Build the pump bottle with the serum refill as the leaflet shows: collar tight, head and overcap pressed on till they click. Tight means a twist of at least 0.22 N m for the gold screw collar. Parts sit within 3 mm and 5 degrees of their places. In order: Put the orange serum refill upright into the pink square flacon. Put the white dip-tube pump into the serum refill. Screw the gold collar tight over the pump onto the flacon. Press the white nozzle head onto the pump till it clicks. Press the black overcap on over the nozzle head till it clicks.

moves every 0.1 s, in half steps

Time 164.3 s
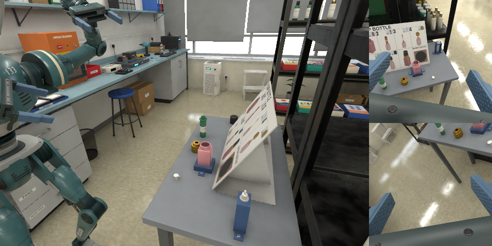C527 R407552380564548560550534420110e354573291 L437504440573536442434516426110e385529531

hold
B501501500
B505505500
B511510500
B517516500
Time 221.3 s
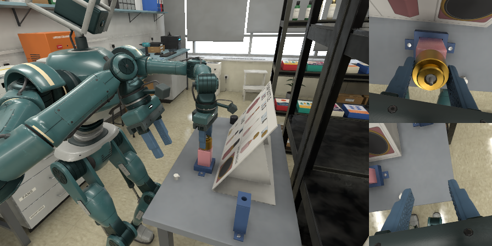C527 R488574355540591487471500404051e421555311 L519602400500600499446500416046e515550476

L502502500502612500500
L502502500502612498500
L502502502502610498500
L502502502502612498500
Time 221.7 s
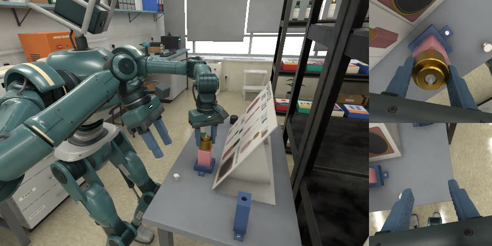C527 R488574355540591487471500404051e421555311 L519602400499600500402499481046e515550476

L502502500500612498500
L502502500500610498500
L502502500500610498500
L502502500500610498500
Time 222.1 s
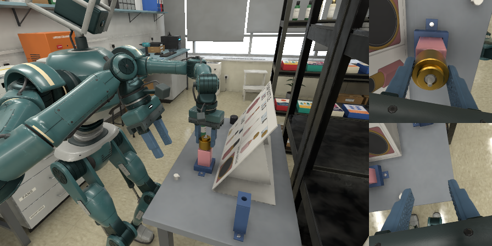C527 R488574355540591487471500404051e421555311 L519602400499600499419499558046e515550476

L502502500500610498500
L504502500500610498500
L502502498500610498500
L502502498500612498500
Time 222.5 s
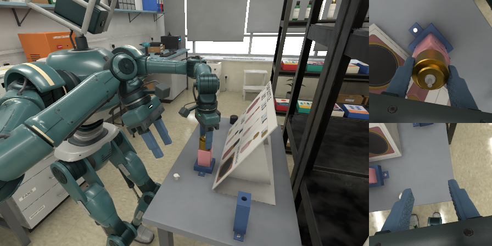C527 R488574355540591487471500404051e421555311 L519602400499600500485500599046e515549476

L502502498500610498500
L502502500500612498500
L502502500500612500500
L502502500500610500500
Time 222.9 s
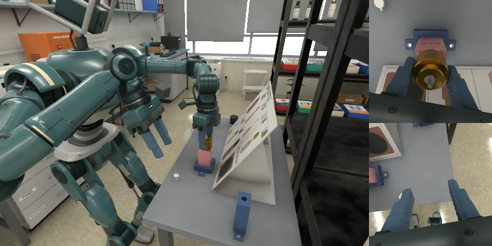C527 R488574355540591487471500404051e421555311 L519603400499600500561501579046e515549476

L502502500502608498500
L500502500502590498500
L502502500502568498500
L502502500500536498500
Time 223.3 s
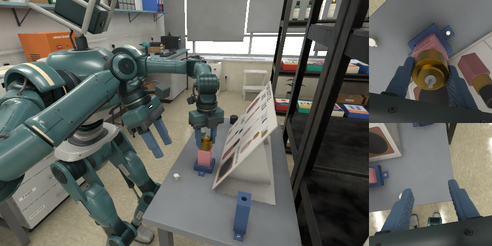C527 R488574355540591487471500404051e421555311 L519603400499600500595501533046e515549475

L502502500500514498500
hold
hold
L502502500502500498513
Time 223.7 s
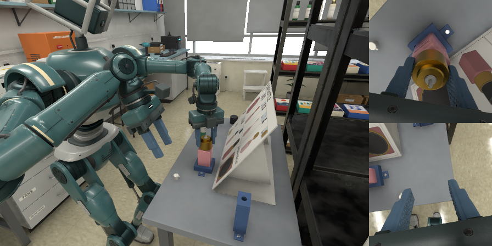C527 R488574355540591487471500404051e421555311 L519603400499600500595501530046e515549476

hold
hold
hold
L500500500500496500500
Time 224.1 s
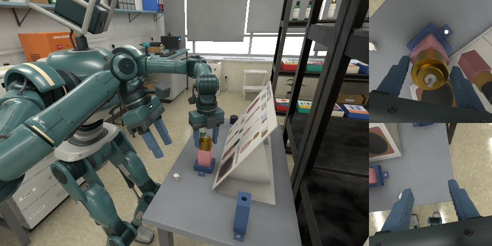C527 R488574355540591487471500404051e421555311 L519603400500600501595500530059e515549475

L500500500498476500500
L500500500498450500500
L500500500500422500500
L500500500500402502500
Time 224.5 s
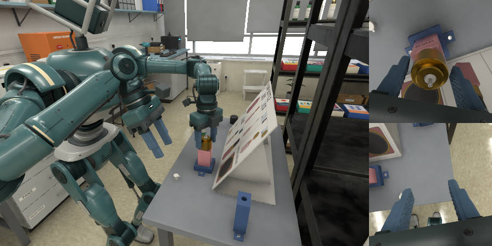C527 R488574355540591487471500404051e421555311 L519603400500600501575500566059e515549475

L500500500498392500500
L500500500498388500500
L500500500500390500500
L500500500500388502500
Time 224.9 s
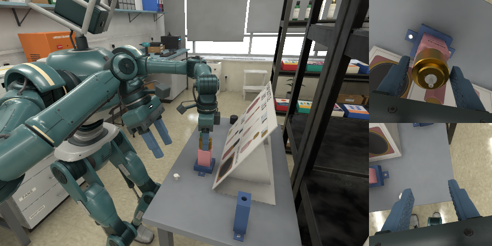C527 R488574355540591487471500404051e421555311 L519603400500600500504500600059e515549476

L500500500498388500500
L500500500498388500500
L500500500500390500500
L500500500500390500500
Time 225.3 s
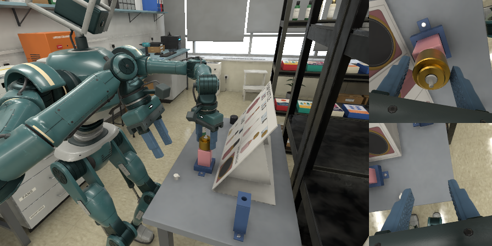C527 R488574355540591487471500404051e421555311 L519603400500600500431500572059e515550476

L500500498498388500500
L500498500498388500500e500496502
L500500500500388500500
L500500500500388500500
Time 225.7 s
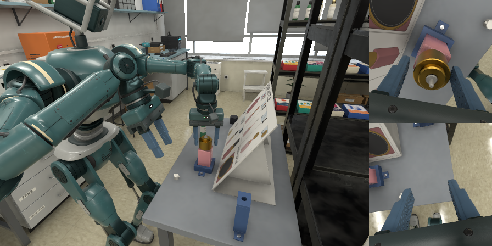C527 R488574355540591487471500404051e421554311 L519603400500600500400500500059e515549476

L500502500498388500500
L500498500498390500500
L500500500498388500500
L500500500500388500500
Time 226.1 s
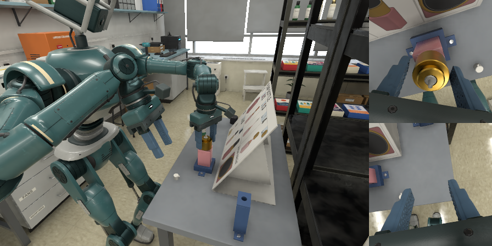C527 R488574355540591487471500404051e421554311 L519603400501600499431500428059e515550476

L500500500500390500500
L500500500500388500500
L500500500498388500500
L500500500498390500500
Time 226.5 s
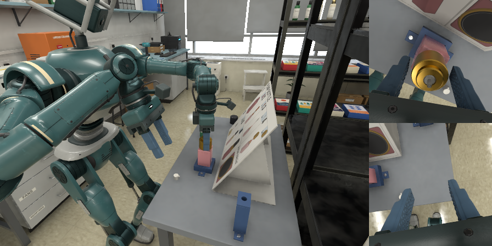C527 R488574355540591487471500404051e421554311 L519603400501600500505500400059e515551475

L500500500498388500500
L500500500500390502500e500500498
L500500500500390502500
L500498500500392500500
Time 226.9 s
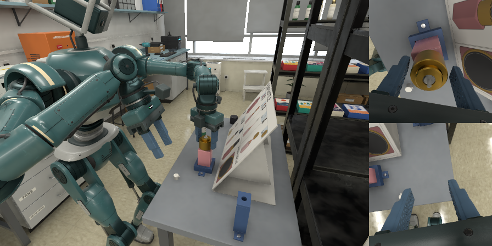C527 R488574355540591487471500404051e421555311 L519603400500600501575500434059e515552475

L500498500498410500500
L500500500500436500500
L500502502500464500500
hold
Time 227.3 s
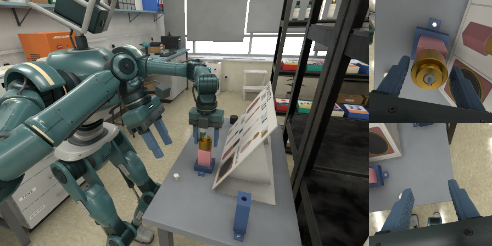C527 R488574355540591487471500404051e421555311 L519603400500600500595500469059e515552475

L500500500
L500500500500500500460
L500500500500500500460
L500500500500500500460
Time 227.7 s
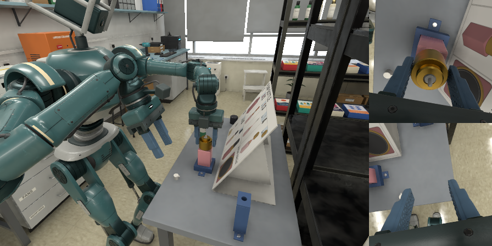C527 R488574355540591487471500404051e421555311 L519603400500600500595500469046e515553475

L500500500500500500460
L500500500500500500490
L500500500500500500490
L500500500500500500490
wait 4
L500500500500524500500
L500500500500550500500
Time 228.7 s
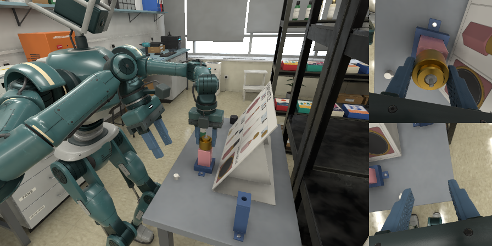C527 R488574355540591487471500404051e421555311 L519603400500600500593500463045e515553475

L500500500502574500500
L502500500502590500500
L502500500502598500500
L500502500500600500500
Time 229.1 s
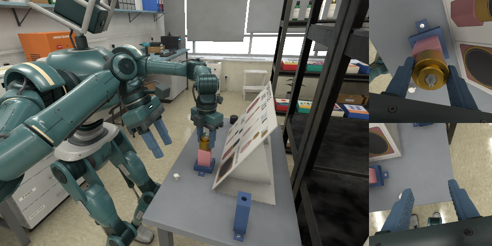C527 R488574355540591487471500404051e421555311 L519603400500600500556500417045e515552475

L500502500500600498500
L500502500500598498500
L502502500502600500500
L502502500502600500500
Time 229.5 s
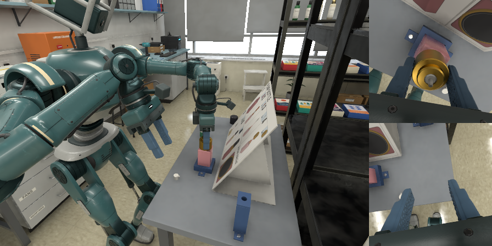C527 R488574355540591487471500404051e421555311 L519603400500600500487500401045e515551476

L500502500502600498500
L500502500502598498500
L502502502502600498500
L502502502502602498500
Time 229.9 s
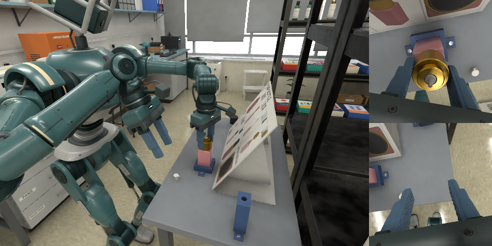C527 R488574355540591487471500404051e421555311 L519603400500600499425499434045e515551476

L502502502502600498500
L502502500502598498500
L502502500502588498500
L502502500500576498500
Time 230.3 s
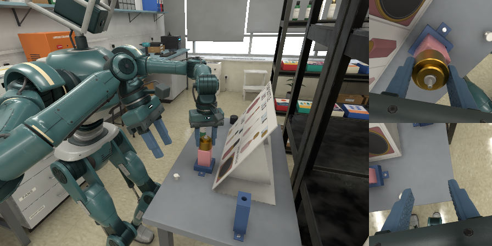C527 R488574355540591487471500404051e421555311 L519603400499600499400499497045e515550476

L504502500500560498500
L504502500500546498500
L504502500500534498500
L504502500500524498500
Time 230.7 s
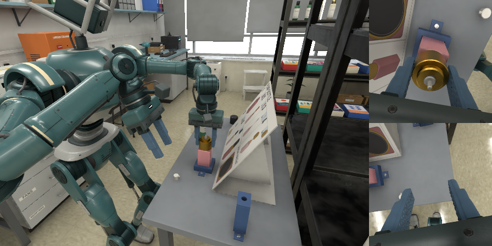C527 R488574355540591487471500404051e421555311 L519603400499600499405499531045e515550476

L504502502500514498500
hold
hold
L504502500502504498500
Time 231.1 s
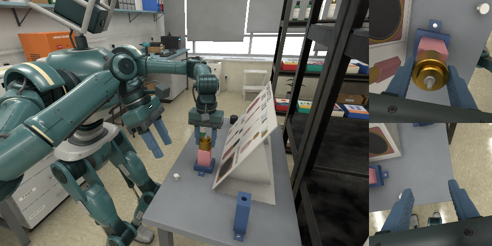C527 R488574355540591487471500404051e421555311 L519603400499600499407499536045e515550476

L504502500502504498524
hold
hold
hold
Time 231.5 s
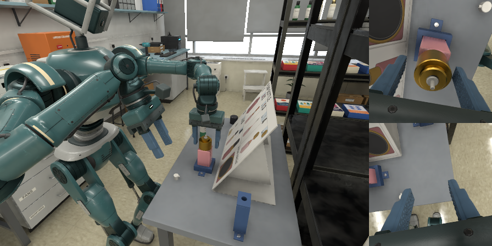C527 R488574355540591487471500404051e421555311 L519603400500600500407500537069e515550475

hold
hold
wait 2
L498480500
L498460500
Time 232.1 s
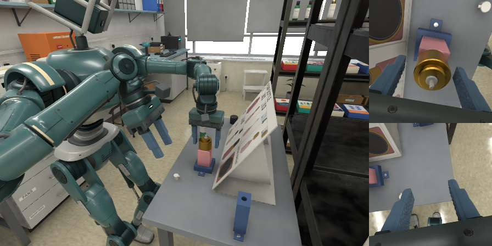C527 R488574355540591487471500404051e421555311 L519602400500600500407500538069e515549475

L500438500
R500502502 L500428502500498500500
R502516512500496500500 L504438510498494500500
R502536524502492500500 L510458520496488498500
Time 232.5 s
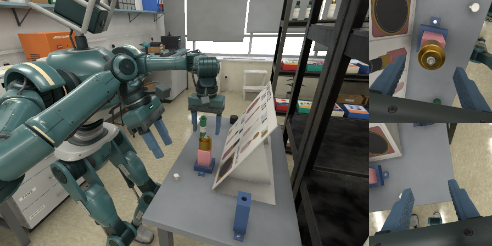C527 R488575356540591488472500404051e421555311 L519589400500600499407500536069e515543476

R504560540502488502500 L518486536496478496500
R506578552500484502500 L524502546494470496500
R506588562500482502500 L528514554492466496500
R504592564500482502500 L528516556492464496500
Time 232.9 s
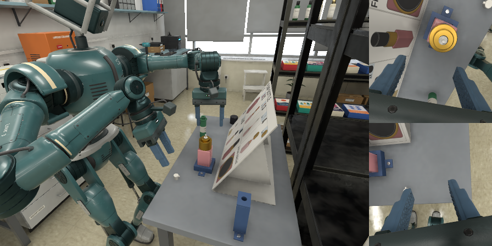C527 R490590366540591492482500402051e425563314 L524588409504600495402504517069e516543487

R504594566502482502500 L528518558492464496500
R506592564502482502500 L528518558492464494500
R506580556500484502500 L528516558492464494500
R504568548500486502500 L526516558492464494500
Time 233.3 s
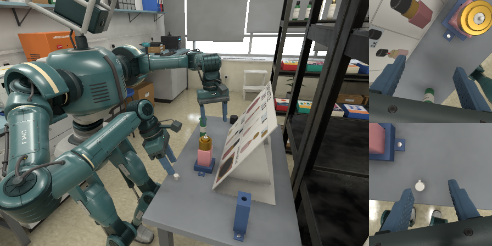C527 R491609379539592498495500400051e429573319 L530591422510599491401509490069e515546501

R502550536500488502500 L526516558492464496500
R500534524 L526516558492462496500
R500516510502496500500 L526516558492462494500
L526518560492464494500
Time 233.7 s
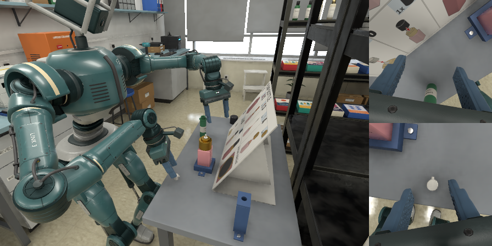C527 R492617384538593500501500400051e431578322 L536595434516598489408511463069e512548514

L526516560492464496500
R500500500 L526516560492464496500
L526518558492464494500
L526518560494464494500e474498550
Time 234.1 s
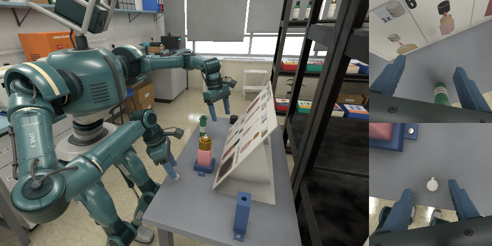C527 R492617384538593501501500400051e431578322 L541598447523597488421511439069e507550526

L526518560492464496500e474502542
L528516560492464496500e472506544
L528518560492464494500e474506536
L528520560492464494500e474504534
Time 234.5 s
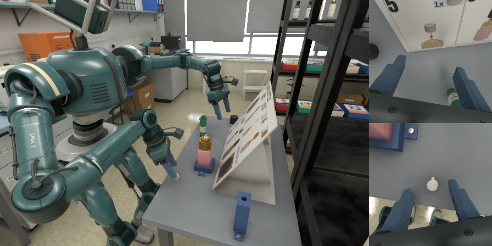C527 R492618384538593501501500400051e431578322 L547602459529595490441510420069e501551535

L528520558492464494500
L530522560492462494500
L530522560492462494500
R500500500 L530522562492464496500
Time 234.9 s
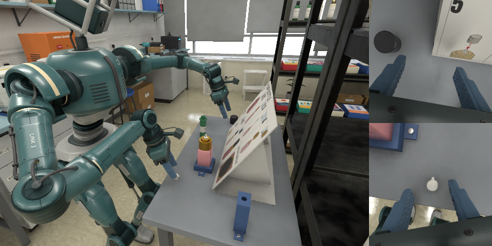C527 R492617384538593501501500400051e431578322 L553607472536593493465507407069e496552541

L530524560492464496500
L532524558492464494500
L528522550494468494500
L524518544494474496500
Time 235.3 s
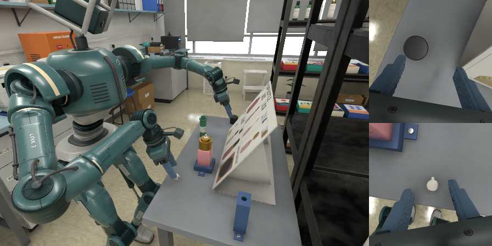C527 R492617384538593501501500400051e431578322 L560612484540592498490502401069e492553545

L516512530496482498500
L510508522498488498500
L504504510
L502502504500498500500
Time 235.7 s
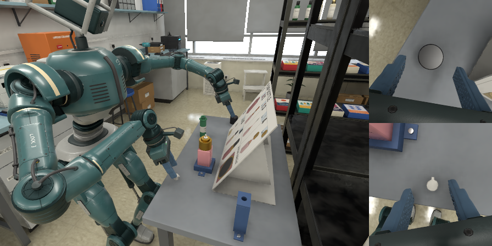C527 R492617384538593501501500400051e431578322 L562614489542591500499500400069e491553546

hold
hold
R504510500500500500487
R508520498
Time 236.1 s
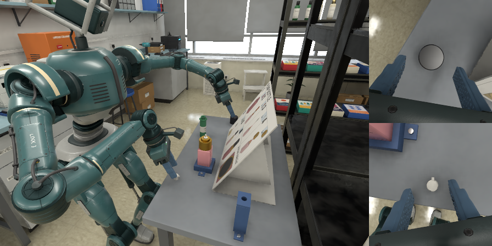C527 R492618384538593501501500400050e431578322 L562614489541591500500500400069e491553546

R508526498
R508524498
R506520498
R506514500
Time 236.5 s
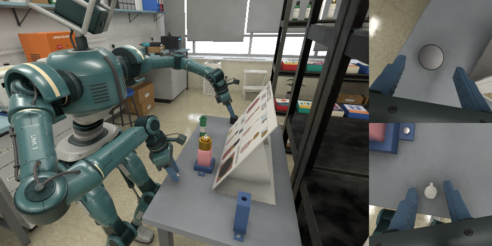C527 R494623384538593501501500400038e430580323 L562614489541591500500500400069e491553546

R504508500
hold
hold
R498500500500500500462
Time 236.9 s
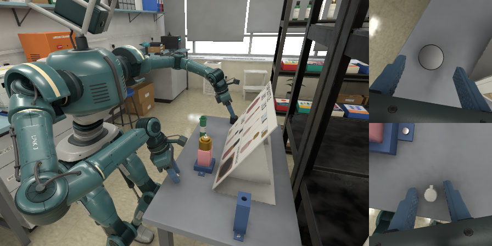C527 R494624384538593501501500400038e430580323 L562614489541591500499500400069e491553546

hold
R500500500
hold
hold
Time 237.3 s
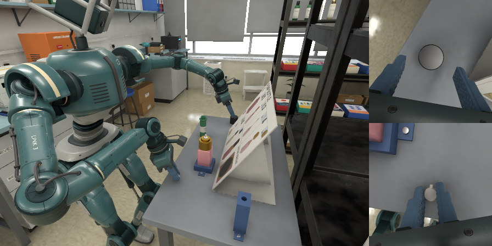C527 R494624384538593501501500400017e430580323 L562614489541591500499500400069e491553546

hold
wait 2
R500482500
R504460502
R516436512500496500500
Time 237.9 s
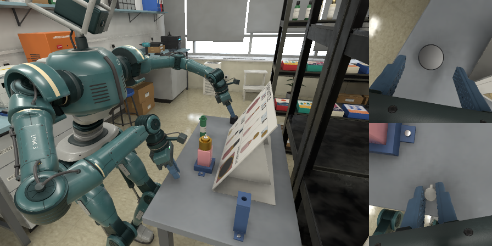C527 R494620384538592501501500400017e431579323 L562614489541591500500500400069e491553546

R526420524500494500500e550460514
R536408530500492500500
R540404530500492500500
R542406532500490500500
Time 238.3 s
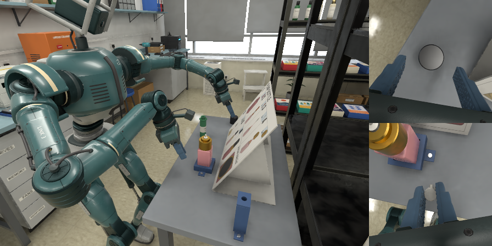C527 R501602389538592503506500400017e442570327 L562614489541591500500500400069e491554546

R546412534500492500500
R546424536500494500500
R542442532500494500500
R534460524
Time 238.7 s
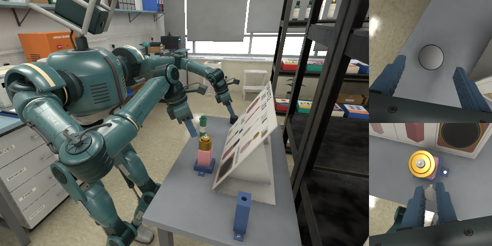C527 R510586396537593505512500401017e453561334 L562614489541591500500500400069e491554546

R524476516
R514490508
hold
R500500500
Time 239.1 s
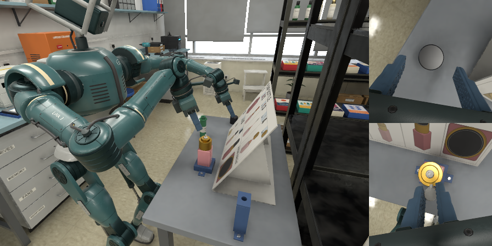C527 R514582398538593505512500401017e456559337 L562614489541591500500500400069e491554546

R498500500500498500500
hold
hold
R514506502
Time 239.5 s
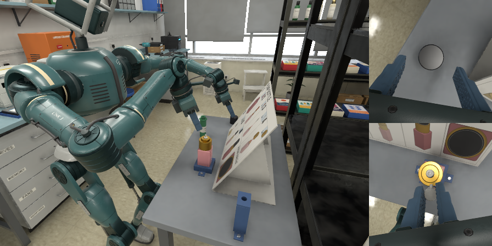C527 R513582398538593505513500401017e456559337 L562614489541591500499500400069e491554546

R528512504
R534516506
R530516504
R518516502
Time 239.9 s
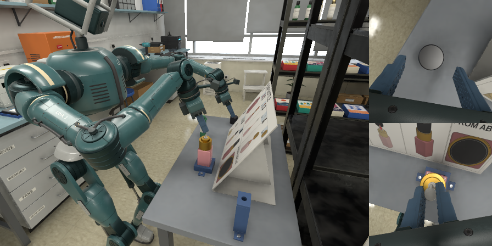C527 R520585399537593505513500401017e458560340 L562614489541591500500500400069e491554546

R508514500
R502510500
hold
R500500500
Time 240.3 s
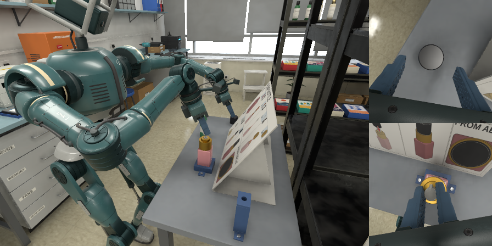C527 R521587399538593505513500401017e458561340 L562614489541591500500500400069e491554546

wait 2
R500500502
R500502502
R500506502
R500508500
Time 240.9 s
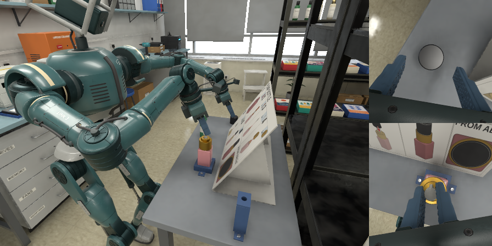C527 R521588400538592505513500401017e458561340 L562614489541591500500500400069e491554546

R500512500
R500514500
R498518500
R498522502
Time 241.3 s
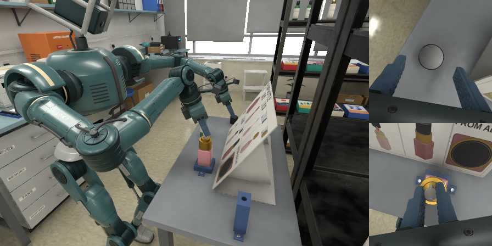C527 R521588399539592505513500401017e457561340 L562614489542591500500500400069e491554546

R500524502
R500526502
R500522502
R498524502
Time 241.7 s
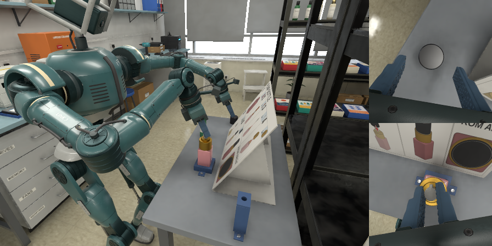C527 R521590399539592505513500401017e457562340 L562614489542591500500500400069e491554546

hold
hold
R500516502
R500508502
R500500502
